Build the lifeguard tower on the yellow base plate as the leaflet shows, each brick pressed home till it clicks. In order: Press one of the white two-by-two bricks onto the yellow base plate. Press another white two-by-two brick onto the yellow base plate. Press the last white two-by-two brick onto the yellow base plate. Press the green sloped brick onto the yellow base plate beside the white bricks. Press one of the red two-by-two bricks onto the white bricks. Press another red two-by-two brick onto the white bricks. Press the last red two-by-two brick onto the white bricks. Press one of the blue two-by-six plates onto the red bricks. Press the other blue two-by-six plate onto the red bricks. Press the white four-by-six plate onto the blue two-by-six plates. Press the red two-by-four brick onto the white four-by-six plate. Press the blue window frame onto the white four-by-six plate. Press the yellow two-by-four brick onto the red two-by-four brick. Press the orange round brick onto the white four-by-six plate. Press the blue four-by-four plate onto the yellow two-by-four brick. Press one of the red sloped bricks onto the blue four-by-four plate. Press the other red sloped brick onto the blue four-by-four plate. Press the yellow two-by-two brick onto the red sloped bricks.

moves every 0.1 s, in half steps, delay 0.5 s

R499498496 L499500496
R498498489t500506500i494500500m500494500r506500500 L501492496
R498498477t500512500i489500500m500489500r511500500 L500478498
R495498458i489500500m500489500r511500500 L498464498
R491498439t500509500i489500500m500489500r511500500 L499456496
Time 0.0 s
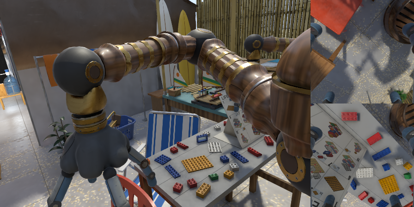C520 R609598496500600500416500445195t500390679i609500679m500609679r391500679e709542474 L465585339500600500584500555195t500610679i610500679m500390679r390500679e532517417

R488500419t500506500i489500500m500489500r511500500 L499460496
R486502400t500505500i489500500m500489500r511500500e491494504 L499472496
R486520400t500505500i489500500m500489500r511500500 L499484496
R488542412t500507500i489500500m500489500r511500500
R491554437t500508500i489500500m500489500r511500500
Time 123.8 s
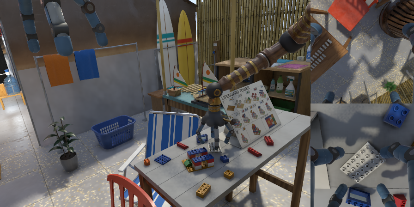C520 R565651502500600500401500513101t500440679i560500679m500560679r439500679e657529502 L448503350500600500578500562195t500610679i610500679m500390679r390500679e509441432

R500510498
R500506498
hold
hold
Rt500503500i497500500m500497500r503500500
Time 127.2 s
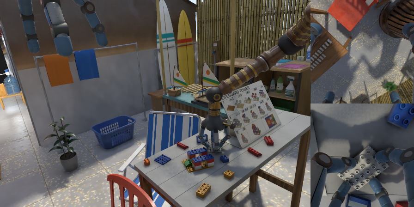C520 R565655502500600500401500514045t500470677i548500678m500535677r450500678e655531501 L448503350500600500578500562195t500610679i610500679m500390679r390500679e509441432

R453464445500564500500e475542481
R450480440500564500500e466554473
R448492438500562500500e461560468
R449498436500562500500e456562463
R449500436500560498500
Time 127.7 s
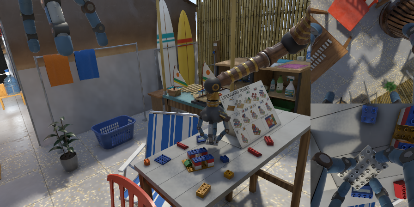C520 R559639494500600500417500555045t500470677i548500678m500535677r450500678e658532500 L448503349500600500578500562195t500610679i610500679m500390679r390500679e509441432

R450502438502552500500
R461504448502538500500
R472504462502524500500
R486508479502512500500
R494512491500504502500
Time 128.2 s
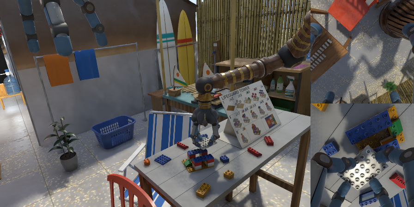C520 R546637479500600499457501590045t500470677i548500678m500535677r450500678e648548490 L448503349500600500578500562195t500610679i610500679m500390679r390500679e509441432

R499510496500502502500
R502508498
hold
hold
hold
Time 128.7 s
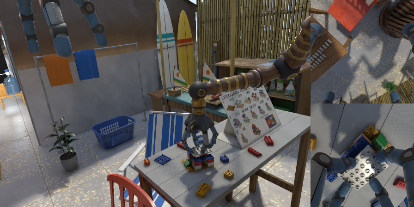C520 R539640471500600500477500597045t500470677i548500678m500535677r450500678e642556484 L448503349500600500578500562195t500610679i610500679m500390679r390500679e509441432

R500500498500498500500
R498504498500496500500
R500506498
R500508498
R500510498
R500512498e496498501
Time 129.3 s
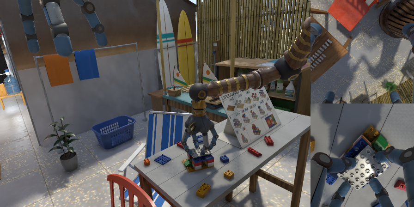C520 R539641471500600500478500597045t500470677i548500678m500535677r450500678e642556483 L448503349500600500578500562195t500610679i610500679m500390679r390500679e509441432

R502518498
R502522498
R502528498
R502532498498500500500
R502528498
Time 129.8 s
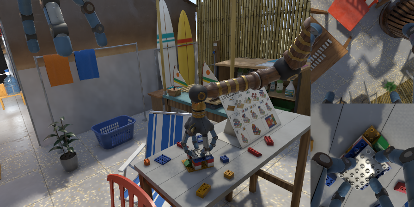C520 R539643471500600500476500597045t500470677i548500678m500535677r450500677e642556483 L448503349500600500578500562195t500610679i610500679m500390679r390500679e509440432

hold
hold
R500512498t500508497i486501496m500487495r514500497
R500500498i485501496
R500496498t500500499i491501498m500495498r509501499
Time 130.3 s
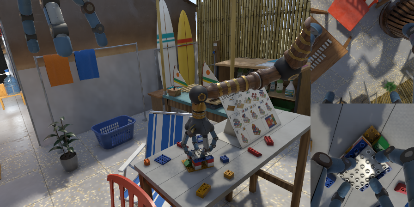C520 R539644471499600500476500597045t500470677i548499677m500535677r449500677e642556483 L448503349500600500578500562195t500610679i610500679m500390679r390500679e509441432

R500494498t500484501i501501500m500511501r500501501
R501488496t500478501i509500501m500521501r493500501
R503482496t500474502i510500501m500523502r492500501
R502476498m500516501
R502468498502498500500t500503501i497500501m500497501r503500501e497486516
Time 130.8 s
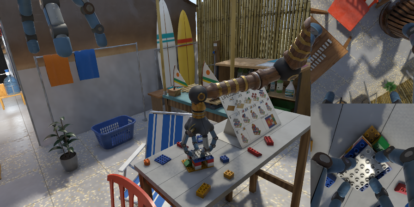C520 R539643471500600499476501597045t500470677i548500678m500535677r450500677e642557483 L448503350500600500578500562195t500610679i610500679m500390679r390500679e509441432

R510450502502488500500t500505500i495500500m500495500r504500500
R525436507500474500500r505500500
R556436516500460498500t500503500i494500500m500496500r505500500
R585444524498450498500r505500500e571428544
R600460530498444500500t500501500i499500500m500498500r501500500e586420540
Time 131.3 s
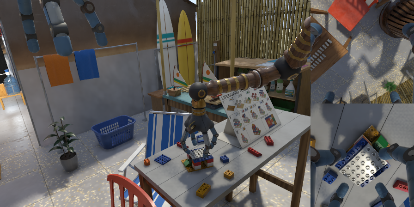C520 R539638471499600500476500597092t500444679i557500679m500556679r443500679e642555485 L448503349500600500578500562195t500610679i610500679m500390679r390500679e509441432

R606478532498440498500t500505498i493500498m500492498r507500498e588418532
R606490532498438498500t500501500i499500500m500499500r502500500e585420522
R604494531498438498500e583416515
R608498532500442498500e582414509
R610500532500446498500
